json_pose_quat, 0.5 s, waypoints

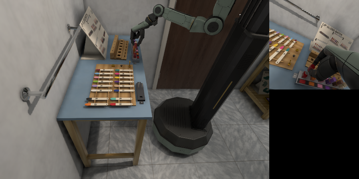R 537 -59 902, 3 12 -99, 100 2 3, 3, tips 20 42 148, 21 74 150, 9 54 76, -13 52 68. Base. Camera 396 947 1415, 9 -71 -69, -98 -18 6
{"arm": {"position": [0.537, -0.059, 0.902], "rotation": [0.035, -0.700, -0.712, -0.053], "gripper": 0.003, "thumb": [0.020, 0.042, 0.148], "index": [0.021, 0.074, 0.150], "middle": [0.009, 0.054, 0.076], "ring": [-0.013, 0.052, 0.068]}, "base": [0.000, 0.000, 0.000]}

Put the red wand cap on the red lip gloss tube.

{"arm": {"position": [0.539, -0.059, 0.895], "rotation": [0.038, -0.656, -0.752, -0.052], "gripper": 0.000, "thumb": [0.022, 0.054, 0.145], "index": [0.023, 0.061, 0.147], "ring": [-0.013, 0.052, 0.067]}, "base": [0.000, 0.000, 0.001]}
